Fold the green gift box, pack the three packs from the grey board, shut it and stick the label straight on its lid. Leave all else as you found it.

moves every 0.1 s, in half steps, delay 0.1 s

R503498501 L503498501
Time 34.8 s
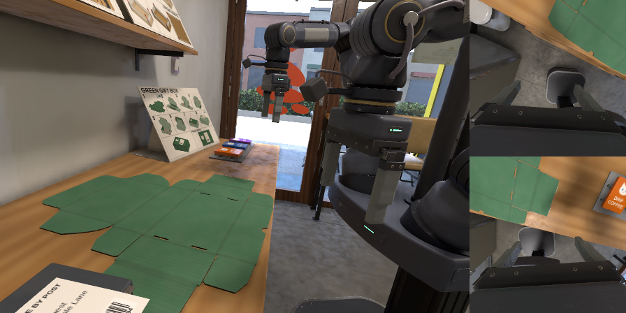C517 R530525445500600500485500599110e595453487 L547539339500600500485500599110e621454336

B502503495
B508509482
B516518463
B524526447
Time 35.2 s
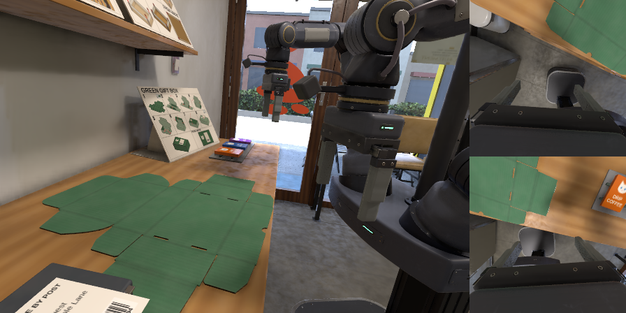C517 R530524447500600500490500599110e596453485 L541539340500600500490500599110e614454333

R498500496 L498502496 B530531437
B532533433
B531533433
B526529441
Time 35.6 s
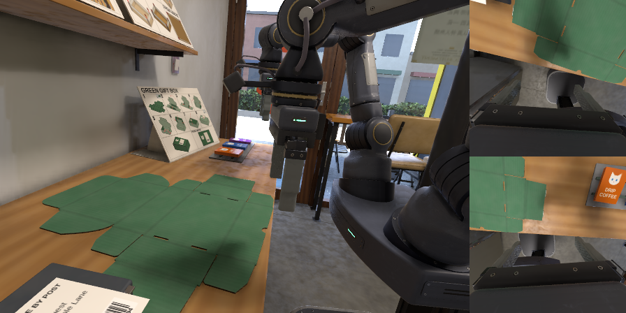C517 R525525452500600500508500600110e598453477 L517539344500600500508500600110e588454325

B521523452
B514515470
hold
hold
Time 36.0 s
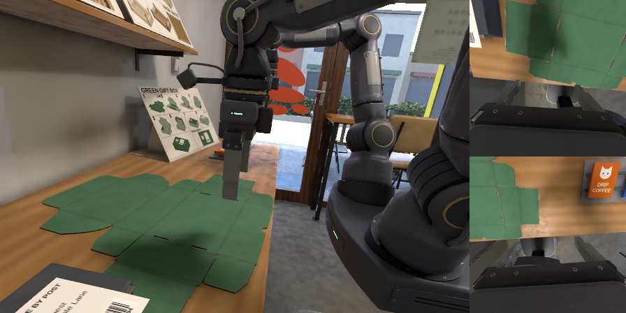C517 R524525455500600500518500598110e599453473 L505539348500600500518500598110e574454322

hold
hold
hold
hold
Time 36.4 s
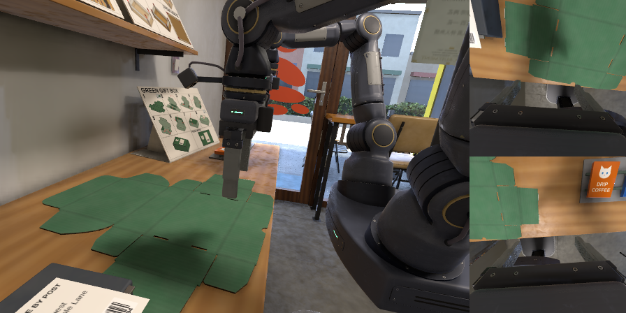C517 R524525455500600500517500598110e599453473 L506539349500600500518500598110e575454322

Le498504492
Le496506484
Le494508481
Le494508481
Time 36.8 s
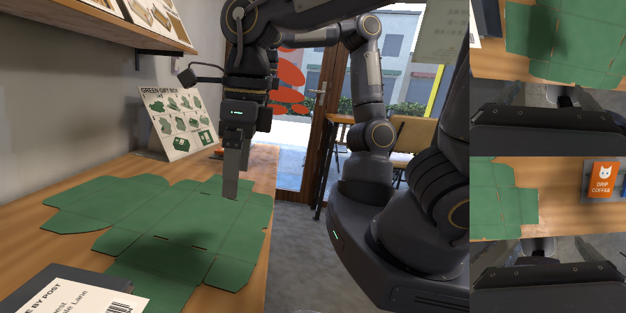C517 R524525455500600500517500598110e599453473 L506539348500600500518500598110e574454321

Le494508481
Le494510481
Le493510479
Le492512477
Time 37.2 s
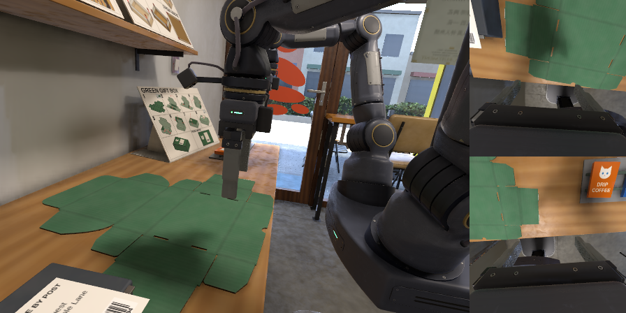C517 R524525455500600500517500598110e599453473 L506539349500600500518500598110e573456317

L503498501e491512475
Le490516474
Le488518470
Le485520469
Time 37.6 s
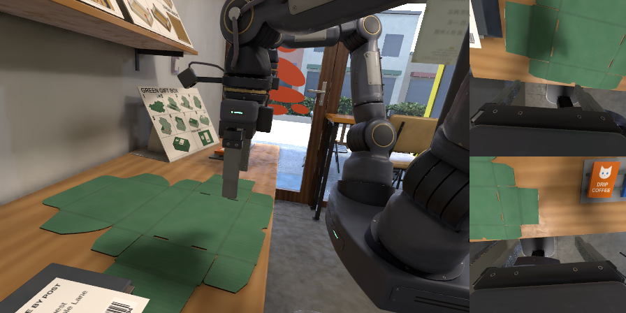C517 R524525455500600500517500598110e599453473 L506539349500600500518500598110e572459312

Le483524466
Le481530462
Le477536458
Le473540455
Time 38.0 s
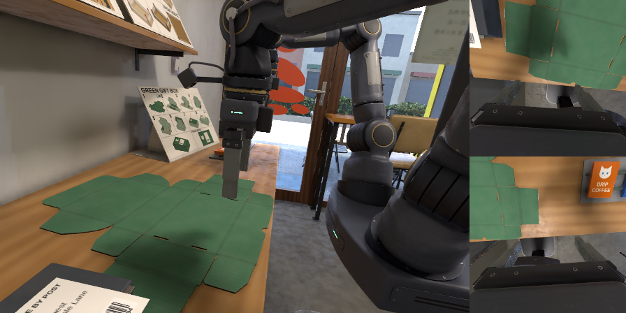C517 R524525455500600500517500598110e599453473 L506539349500600500518500598110e568465303

Le468548454
Le467552457
hold
hold
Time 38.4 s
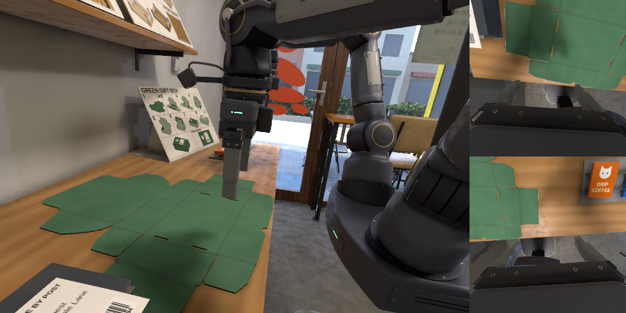C517 R524525455500600500517500598110e599453473 L506539348500600500518500598110e563473296

hold
hold
Re498504508
Re496506518
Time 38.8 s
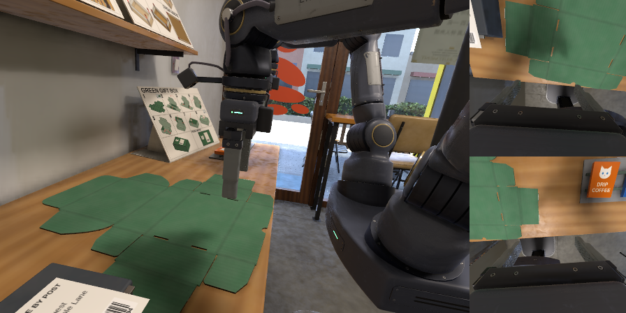C517 R524525455500600500517500598110e599453473 L506539348500600500518500598110e562474295

Re495508523 Le495506496
Re495510523
Re494510522
Re493512524
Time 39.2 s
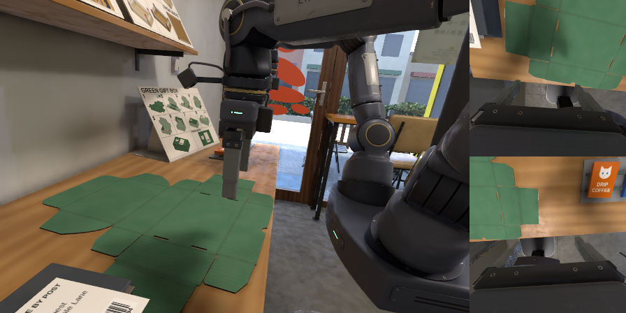C517 R524525455500600500517500598110e598455478 L506539348500600500518500598110e562475294

R503498501e493512524
Re492514527
Re489516529
Re488518532
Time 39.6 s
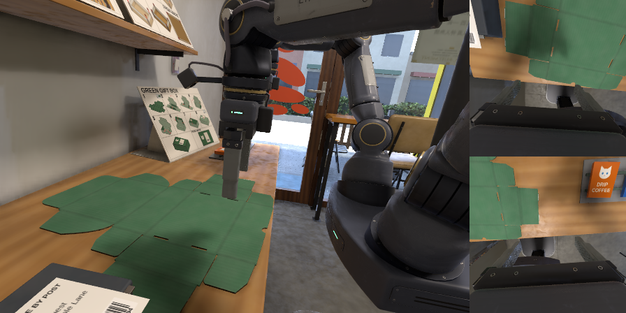C517 R524524455500600500517500598110e597457482 L506539348500600500518500598110e562474294

Re486522533
Re484526536
Re481530540
Re478534542
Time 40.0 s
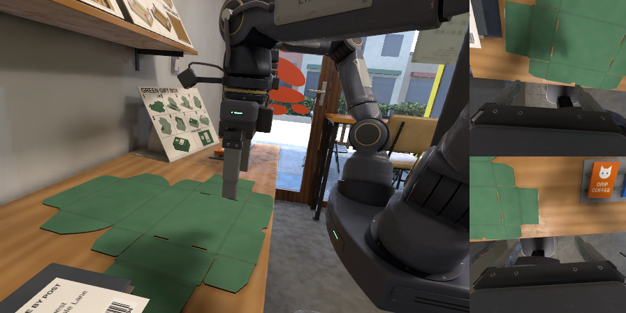C517 R524524455500600500517500598110e594463491 L506539349500600500518500598110e562475294

Re474538544
Re468544545
Re467546543
hold
